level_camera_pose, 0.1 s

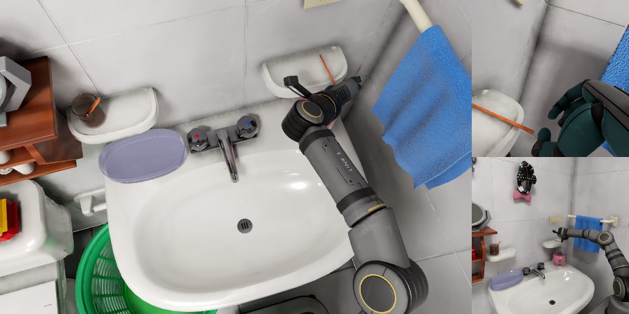R 229 730 460, 10 82 56, 91 -31 29, 7, tips 14 25 91, 15 54 92, 5 37 62. Camera 966, -1 93 37, 100 1 0
R557682365510582556591469529007t500500500i500500500m500500500

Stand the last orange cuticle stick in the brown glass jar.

R557687369510582556591469529007
